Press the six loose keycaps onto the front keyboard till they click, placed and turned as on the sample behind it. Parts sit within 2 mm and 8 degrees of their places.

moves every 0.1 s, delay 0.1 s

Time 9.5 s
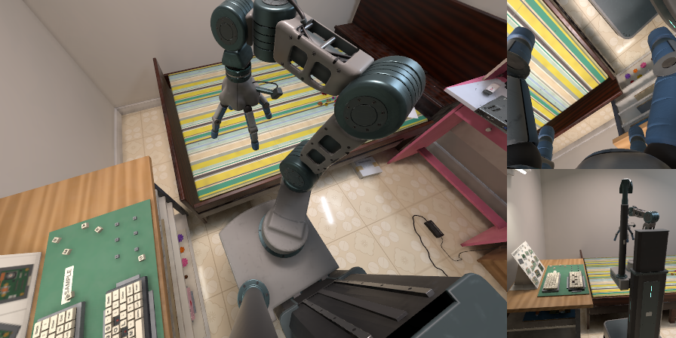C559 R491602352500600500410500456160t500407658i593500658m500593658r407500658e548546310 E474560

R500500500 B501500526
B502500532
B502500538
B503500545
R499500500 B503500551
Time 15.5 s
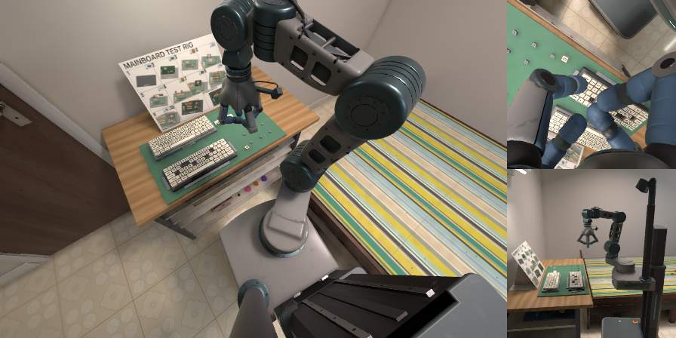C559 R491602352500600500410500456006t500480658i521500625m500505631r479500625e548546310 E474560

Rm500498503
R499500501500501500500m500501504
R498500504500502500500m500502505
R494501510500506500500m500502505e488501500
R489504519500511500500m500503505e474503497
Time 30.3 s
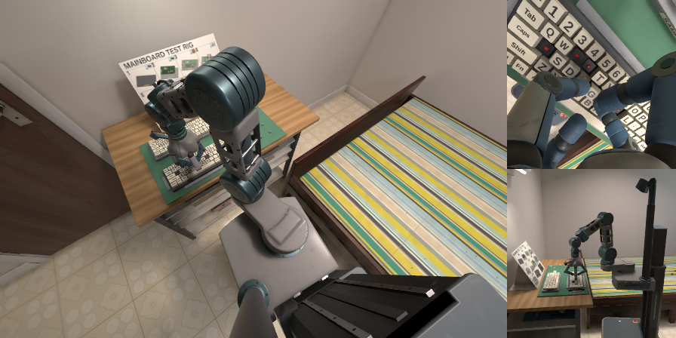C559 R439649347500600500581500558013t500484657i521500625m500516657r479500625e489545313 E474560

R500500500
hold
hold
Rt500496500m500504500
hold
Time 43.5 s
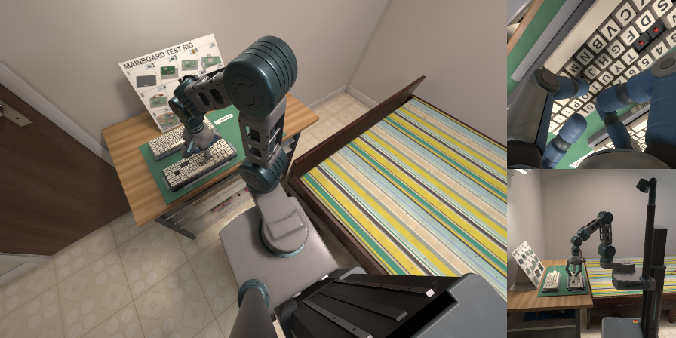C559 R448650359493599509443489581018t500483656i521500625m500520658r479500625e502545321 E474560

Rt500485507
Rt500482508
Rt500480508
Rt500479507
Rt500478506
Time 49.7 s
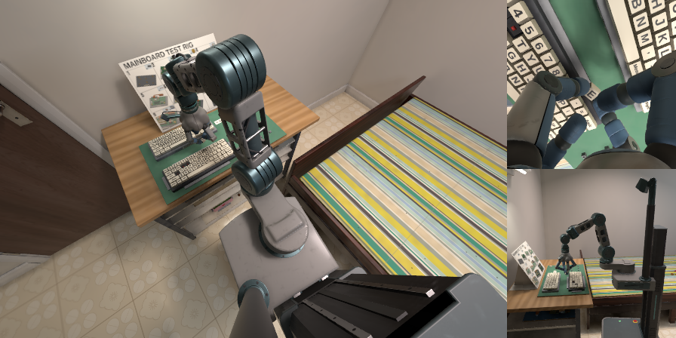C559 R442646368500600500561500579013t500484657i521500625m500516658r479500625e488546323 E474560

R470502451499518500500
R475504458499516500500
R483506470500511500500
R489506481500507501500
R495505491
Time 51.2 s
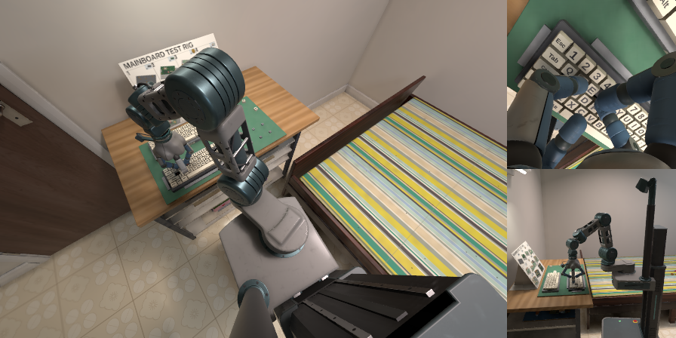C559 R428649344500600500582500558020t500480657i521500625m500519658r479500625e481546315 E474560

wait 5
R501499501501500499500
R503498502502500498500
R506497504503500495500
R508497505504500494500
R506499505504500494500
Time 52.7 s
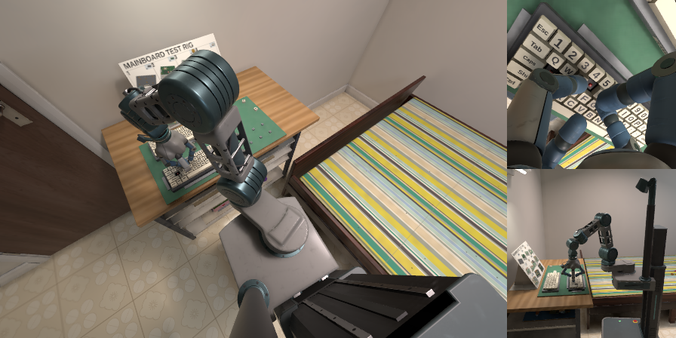C559 R431649347510599507581488557021t500480657i521500625m500520658r479500625e479546313 E474560

R501506501t500499501
R501507501t500497502
R502509501t500495504
R502510501t500491505
Rt500488507
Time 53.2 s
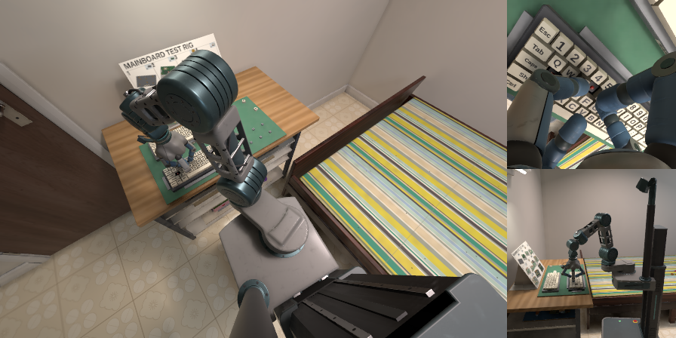C559 R431650347508599507581489558017t500484656i521500625m500520658r479500625e478546314 E474560

Rt500483508
Rt500480508
Rt500476507
Rt500474506
hold
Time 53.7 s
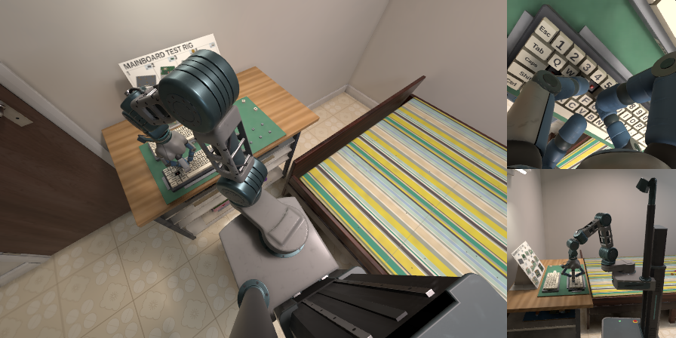C559 R431649347508599507581490557020t500481658i521500625m500520658r479500625e479546314 E474560

Rt500475505
R499508499t500477505
R499504499t500479506
R498497499500499499500t500482506
R499492500499499501500t500488506
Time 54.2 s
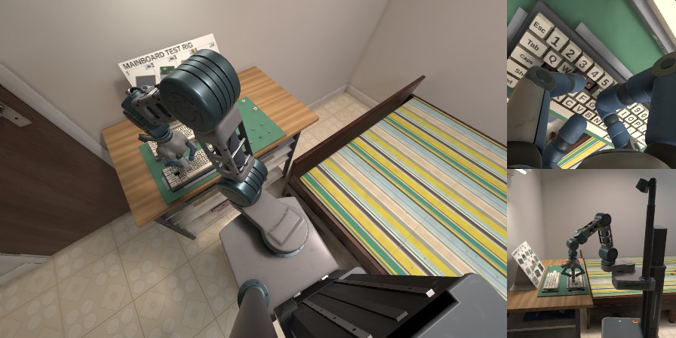C559 R432648347509599506581489557028t500473659i521500625m500520658r479500625e480546313 E474560

R506492508498500503500t500502502
R515494518496500505500t500516497
R526498531496499505500t500516495
R535500542497499504500t500510495e524500521
R539500547498498503500
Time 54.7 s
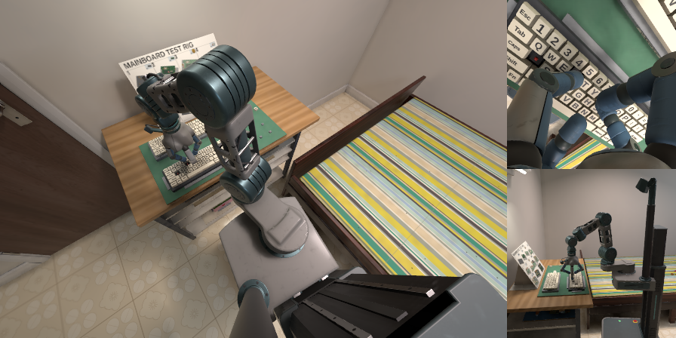C559 R439646357502600501581497559023t500478660i521500625m500520658r479500625e490545319 E474560

R541500549
R540500549500498500500
R540500549500498500500
R541500549
R541500549500499500500
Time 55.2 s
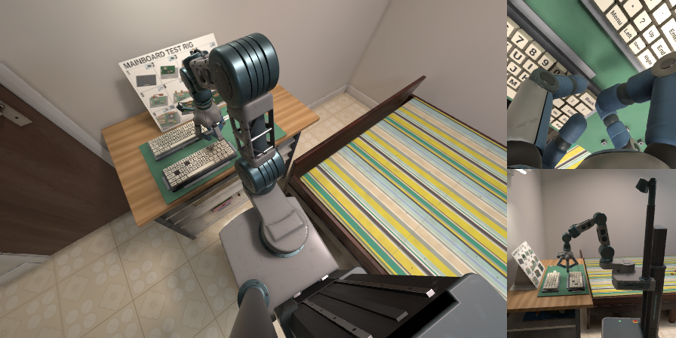C559 R461646383500600499579500562021t500480658i521500625m500520658r479500625e498547332 E474560

R540500548501498500500
R540501548501498500500
R540501548
R540501549500498500500
R540504549
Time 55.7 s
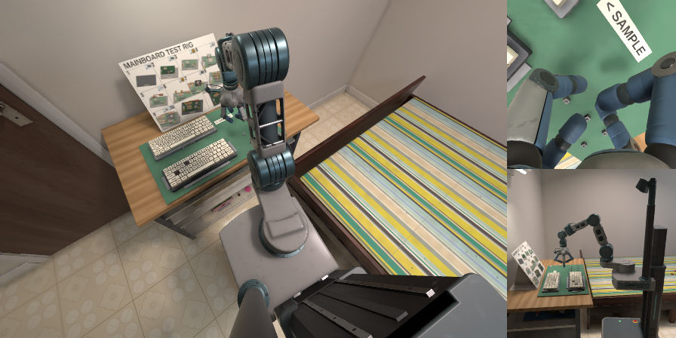C559 R480646407500600499577501564021t500480658i521500625m500520658r479500625e503550346 E474560

R540509548501498500500
R536514544
R531517538501499499500
R520514525
R510508513
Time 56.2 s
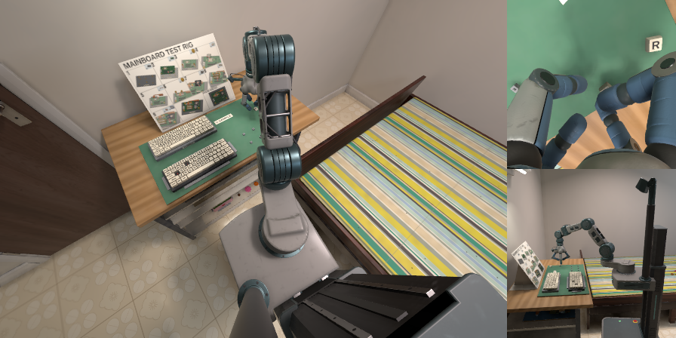C559 R500651431500600499575501566021t500480658i521500625m500520658r479500625e511561364 E474560

R503503505
R500501501501500500500
hold
hold
hold
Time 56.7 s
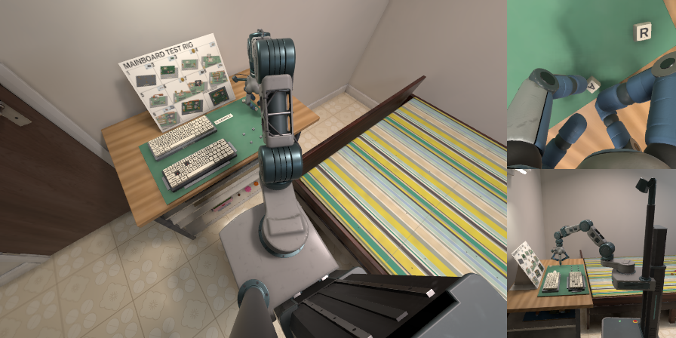C559 R503653434500600500575500566021t500480658i521500625m500520658r479500625e512563367 E474560

R500500500
R500501500
R499504501
R498507501
R498508500
R499506500
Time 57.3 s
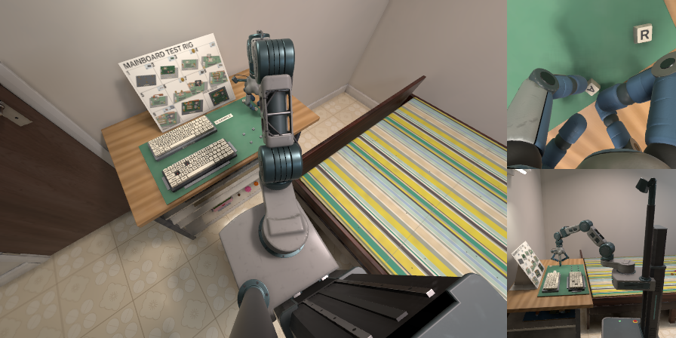C559 R502655434500600500575500566021t500480658i521500625m500520658r479500625e512564368 E474560

R500503500
R500501500
hold
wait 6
Rt500505500m500496500
hold
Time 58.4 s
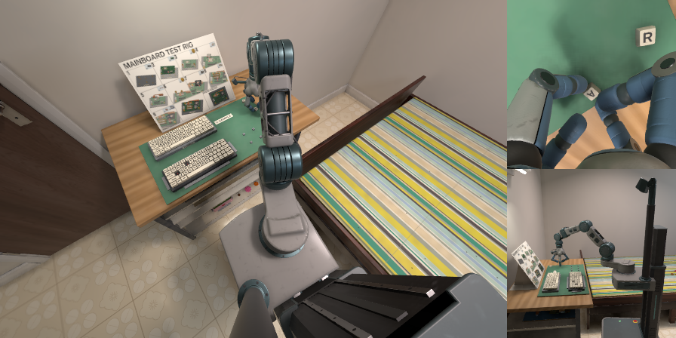C559 R502657434500600500575500566020t500480658i521500625m500520658r479500625e512564368 E474560

Rt500504500
hold
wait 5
R498498498500498500500
R495495494500497500500
R487487484500493500500
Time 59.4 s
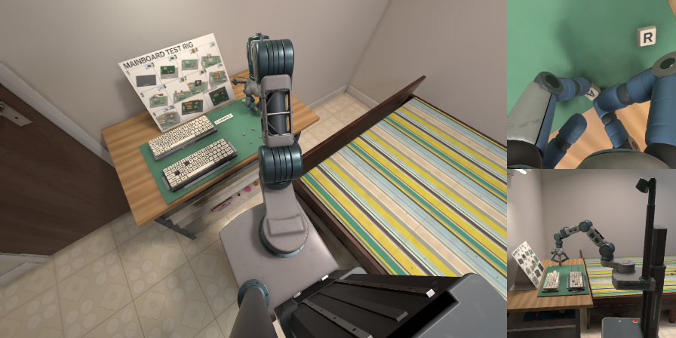C559 R502656434500600500574500568013t500484658i521500625m500517658r479500625e511563367 E474560

R479481474500489500500
R469478462500484500500
R463480454500481500500
R460487449499479500500e491480463
R459494448499478500500e492484466
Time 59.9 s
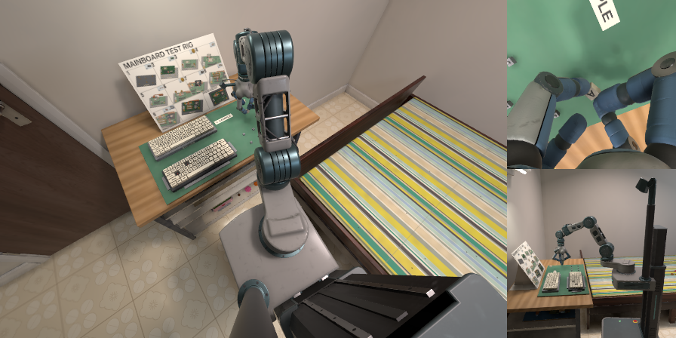C559 R487646416500600501553499585013t500484658i521500625m500517658r479500625e506552350 E474560

R459498448499477500500
R457500447499477500500
R457500447499478500500
R458500448499478500500
R458500448499478500500
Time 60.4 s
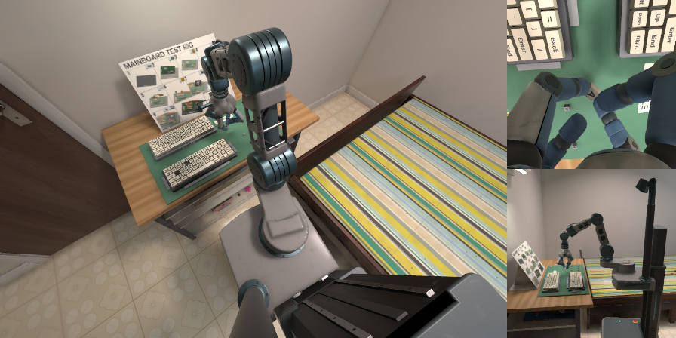C559 R467646390500600501518499598013t500484658i521500625m500517658r479500625e502547336 E474560

R458500448499478500500
R459500448499478500500
R459500448499478500500
R458500448499478500500
R459500449500478500500
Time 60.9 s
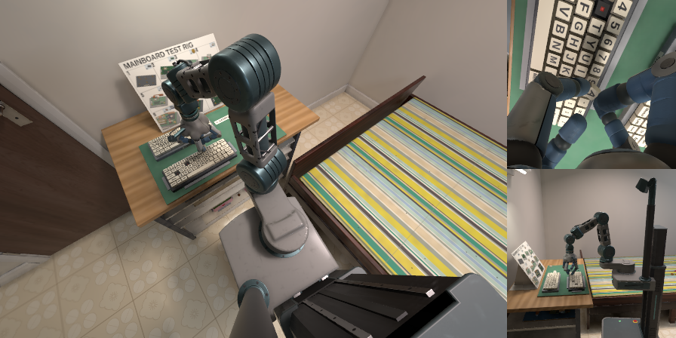C559 R443646359500600500473500596013t500484658i521500625m500517658r479500625e493546323 E474560

R462501452500480500500
R466503457499482501500
R475506469499487501500
R484507480499491500500
R493506491
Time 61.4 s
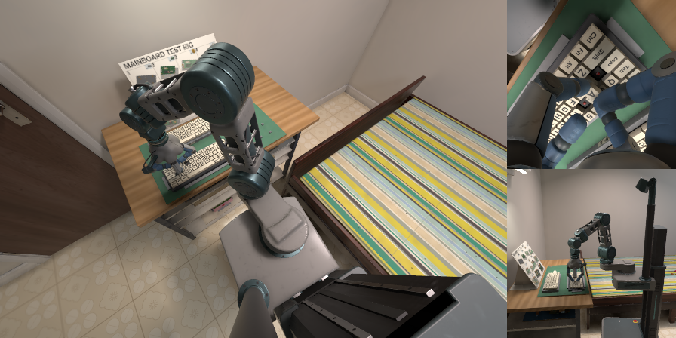C559 R426648337500600500444500583013t500484658i521500625m500517658r479500625e484546318 E474560

R497504497500499501500
hold
hold
hold
Rt500496500m500503500
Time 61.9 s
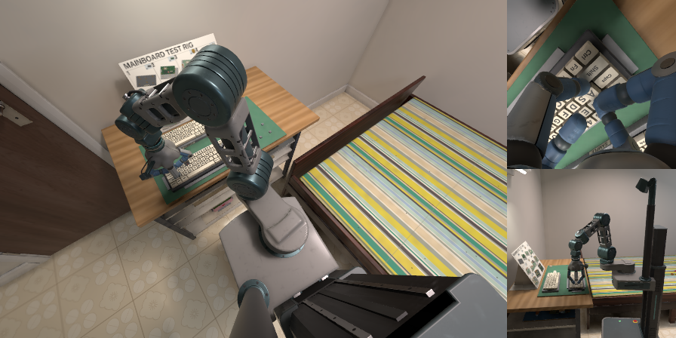C559 R424649336500600500442500582013t500484658i521500625m500517658r479500625e483546317 E474560

hold
hold
hold
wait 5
R499499501501500501500
R498497503503500501500
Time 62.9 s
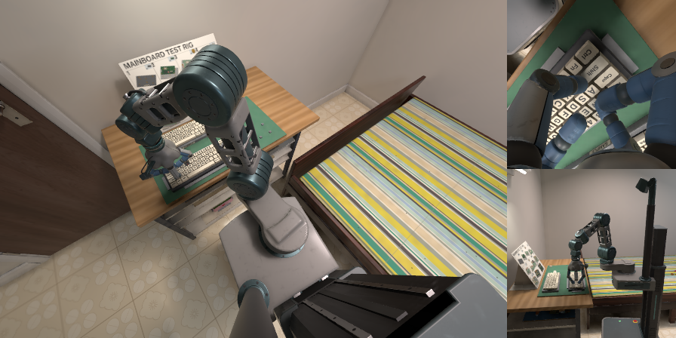C559 R424649336500600500442500582020t500480658i521500625m500519658r479500625e483546317 E474560

R496497506505500503500
R494497508506500504500
R495498507505500504500
R496500505504500503500
R499502502
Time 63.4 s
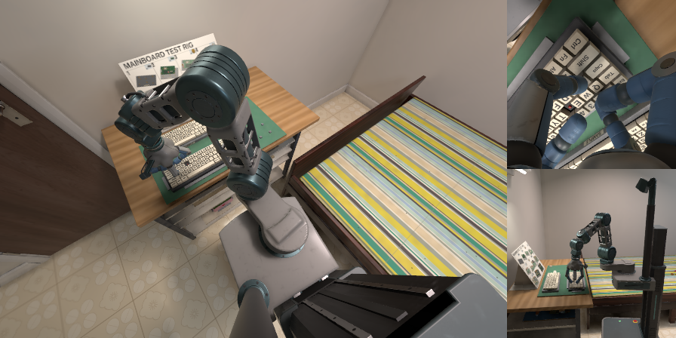C559 R422648339494599508443490581020t500480658i521500625m500519658r479500625e485546316 E474560

R500503501
R500504500
R500505500
R500506500t500499500
R499508501t500497501
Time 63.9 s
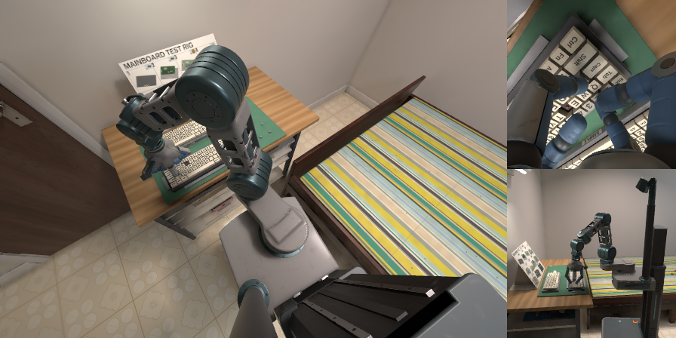C559 R421649339493599509443489581019t500482657i521500625m500519658r479500625e484546316 E474560

R499509501t500495502
R499509502t500492503
R499509502501500501500t500490505
Rt500487507
Rt500487507
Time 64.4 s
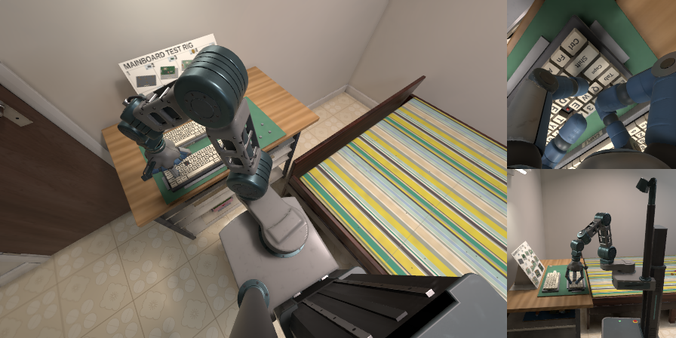C559 R421650340493599509443488581018t500482656i521500625m500519658r479500625e483546316 E474560

Rt500487507
Rt500485507
R499507501t500483507
R499504501t500482506
R500498500499500499500t500482505
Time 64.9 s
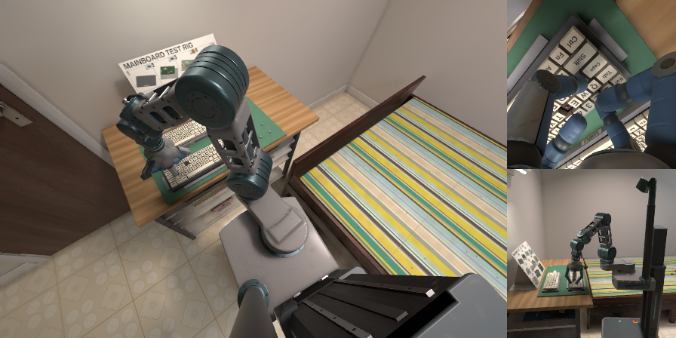C559 R421649340493599509443488581021t500479659i521500625m500519658r479500625e484546316 E474560

R502493501498500498500t500485503
R507493510496501497500t500493499
R512495521495503497500t500509496
R521498536495505497500t500514496
R528499547496506497500t500512497
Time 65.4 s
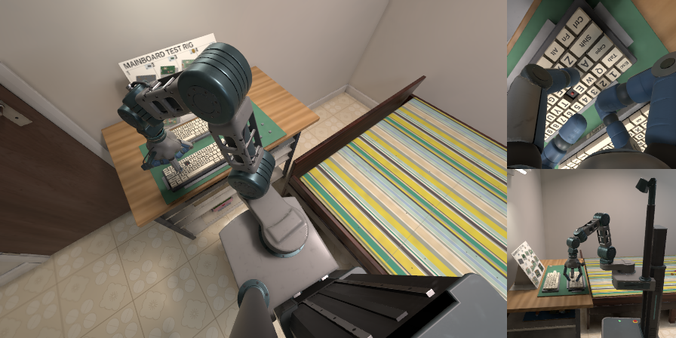C559 R425646346498600503445496583030t500470660i521500625m500519658r479500625e485546319 E474560

R532500553497507498500
R532500554499507500500t500503499
R533500554500507500500
R534500555500507500500
R533501555500507500500
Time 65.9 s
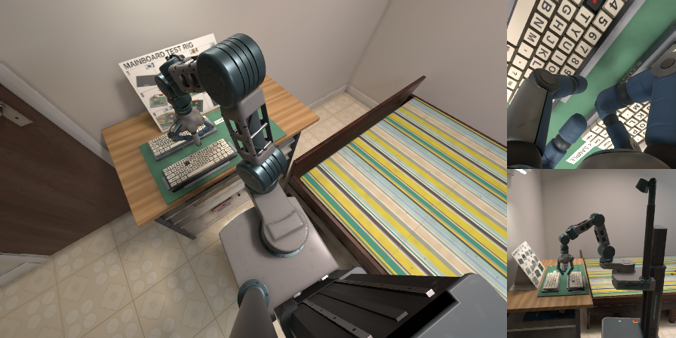C559 R444646377500600499457501590021t500480658i521500625m500519658r479500625e491548334 E474560

R533500554501508500500
R533500554501508500500
R533500554501507500500
R533501555501507500500
R533500554501507500500
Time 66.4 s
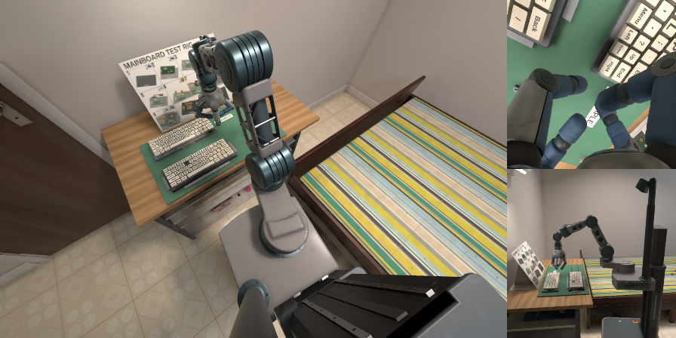C559 R460646403500600499468500595020t500480658i521500625m500519658r479500625e495552346 E474560

R533500554500507499500
R532501555500507499500
R532505555501508500500
R532509554501508500500
R530514550501507500500
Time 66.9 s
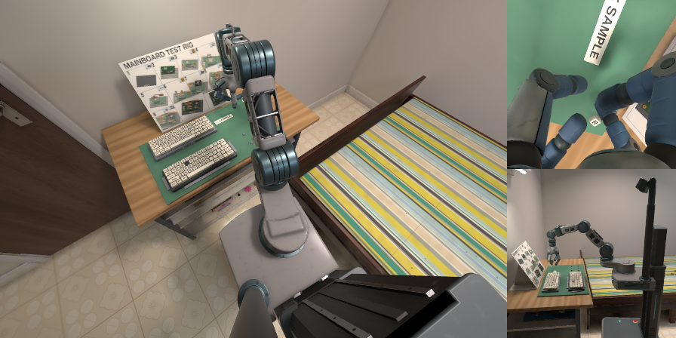C559 R479648436500600499483501599020t500480658i521500625m500519658r479500625e500568369 E474560

R526517543501505500500
R517513529502503500500
R508508516502502500500
R502503506
hold
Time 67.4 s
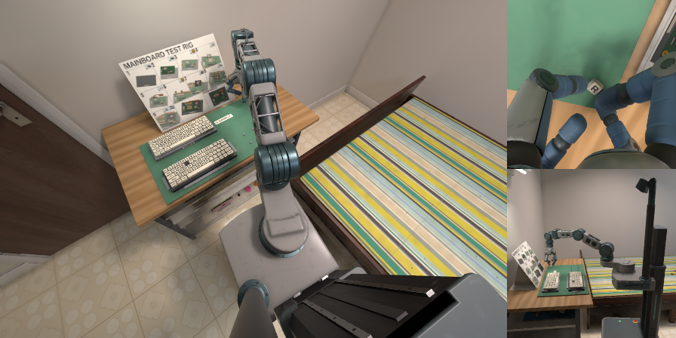C559 R487653449500600500489501599020t500480658i521500625m500519658r479500625e503582379 E474560

hold
R499499500
hold
R498502501
R497505501500499500500
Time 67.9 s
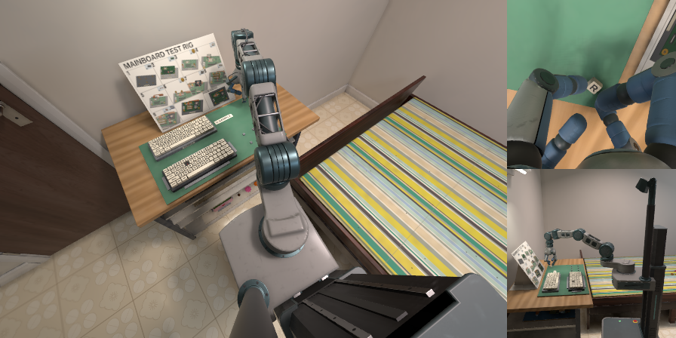C559 R487654449500600500489500599020t500480658i521500625m500519658r479500625e503582379 E474560

R498507500
R499507500500499500500
R499505500
hold
hold
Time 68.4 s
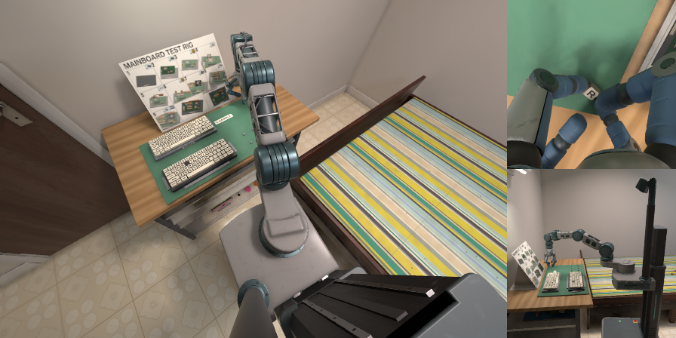C559 R486657449500600500487500599020t500480658i521500625m500519658r479500625e502583380 E474560

hold
Rt500504500m500496500
hold
hold
hold
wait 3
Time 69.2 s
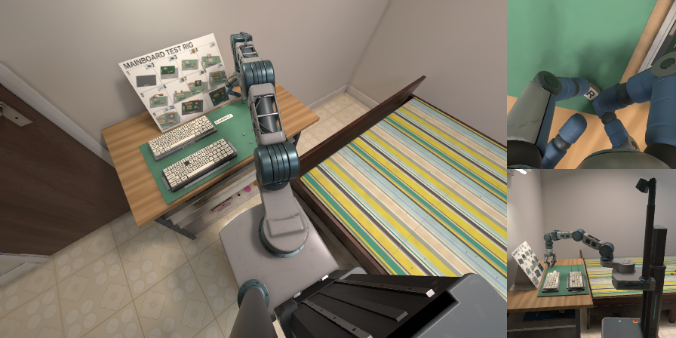C559 R486657449500600500487500599013t500484658i521500625m500516658r479500625e502583380 E474560

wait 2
R500498500
R500496500
R500494500
R500492500
hold
R500498500
